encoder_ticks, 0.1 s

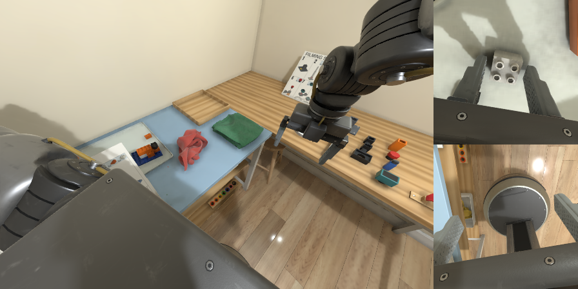R joints 144 -5 -132 104 -32 42 -159, 456 -11 263, 0 0 -100, 0 -100 0, 110. L joints 29 113 -112 74 -11 36 -69, -10 827 26, 0 0 -100, 58 -81 0, 46. Torso joints 636. Base. Camera 117 43 571, 57 36 -74, 54 -84 0
3687,1987,550,3229,1686,2532,243,110,2378,3337,777,2893,1923,2456,1258,46,636,0,0,2048

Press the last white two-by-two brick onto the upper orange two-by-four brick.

3687,1987,550,3229,1686,2532,243,110,2379,3335,775,2890,1924,2457,1259,6,636,0,0,2048
